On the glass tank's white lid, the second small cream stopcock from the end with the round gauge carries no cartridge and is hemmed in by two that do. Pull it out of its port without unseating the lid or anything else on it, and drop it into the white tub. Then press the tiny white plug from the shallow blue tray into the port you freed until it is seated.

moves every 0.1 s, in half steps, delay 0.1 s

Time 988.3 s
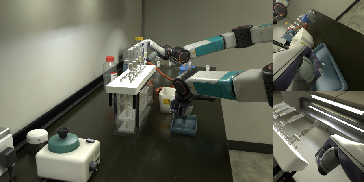C517 R504556558412544482462412473000t522545580i518550619m506537587r491531578l480532571e631537592 L549608497491600502487501401000t517460604i519446603m507466580r492470573l483469564e591543406

L506498499502532502500m500499503r499499504l500498506
R500498500 L504496499504534503500t500503500m500499502
L502500500504534501500i500499500m499500502
R500500500 L502500500502532502500
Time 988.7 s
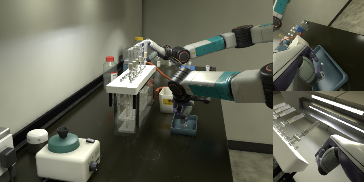C517 R504556558412544482462412473000t522545580i518550619m506537587r491531578l480532571e631537592 L550608496491599507463503407002t517467605i518437604m507464584r491469578l482468569e591544409

L504500501502528502500
L504500501502524500500m500500502
L502502498502522500500
L503500496502520502500
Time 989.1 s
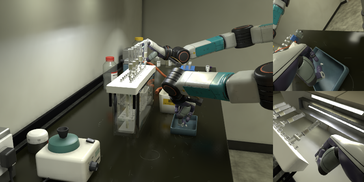C517 R504556558412544482462412473000t522545580i518550619m506537587r491531578l480532571e631537592 L551608497492599510444504417002t517467604i518437604m506464586r491469578l482468570e590546414

L503500496500516502500
L502500498500514500500
L502504502500512500500
L500508502500512500500
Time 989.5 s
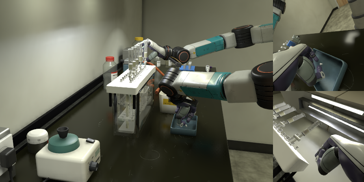C517 R504556558412544482462412473000t522545580i518550619m506537587r491531578l480532571e631537592 L551608497492599512434504425002t517467604i518437604m506464587r491469578l482468570e589547417

L498508500500510500500
L498506498500506500500l500500501
L499504496
L497500495
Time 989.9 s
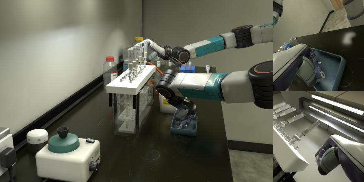C517 R504556558412544482462412473000t522545580i518550619m506537587r491531578l480532571e631537592 L550610496493599512430504429002t517467604i518437604m506464587r491469579l482468570e589547420

L497500495500498500500e498492498
L496498497500496500500
L496498497500494500500
L496498497500492500500
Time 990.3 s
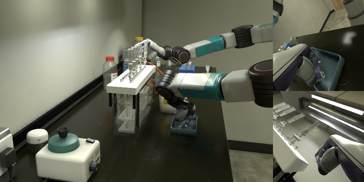C517 R504556558412544482462412473000t522545580i518550619m506537587r491531578l480532571e631537592 L550610496493599512431504428002t517467604i518437604m506464587r491469579l482468570e588546420

L497500495500488500500
L497498495500486500500
L499498496500486502500
L501498496500488500500
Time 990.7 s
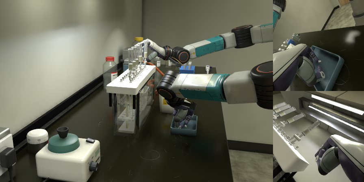C517 R504556558412544482462412473000t522545580i518550619m506537587r491531578l480532571e631537592 L549610495492599511438504422002t517467604i518437604m506464587r491469579l482468570e589547417

L504498501500490500500
L505498505500490500500
L503498505500492500500
R500498500 L504496503500494500500
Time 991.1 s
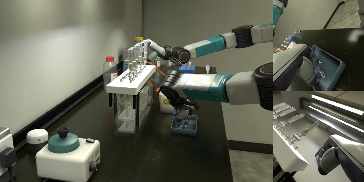C517 R504556558412544482462412473000t522545580i518550619m506537587r491531578l480532571e631537592 L549610495491599510444504417002t517467604i518437604m506464587r491469579l482468570e590547414

hold
R502498500
hold
R502500502
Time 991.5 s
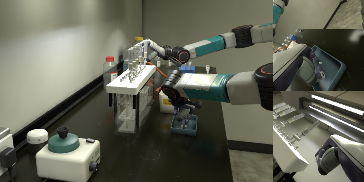C517 R504556558412544482462412473000t522545580i518550619m506537587r491531578l480532571e631537592 L550610496491599510446504416002t517467604i518437604m506464587r491469579l482468570e590546413

hold
R502498500 L502500500500502500500
L502500500500508500500
L502498500502516502500
